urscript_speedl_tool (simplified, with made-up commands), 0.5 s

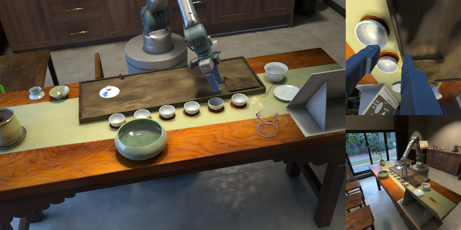R 142 911 1391, 37 93 0, 24 -10 97, 44. Base. Camera 977, -4 61 79, 100 6 0

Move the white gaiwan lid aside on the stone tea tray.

speedl(in_tool([0.244, -0.026, -0.106, 0.01, 0.15, 0.33]), a=5)
rq_move(130)
set_base([0.000, 0.000, 0.000])
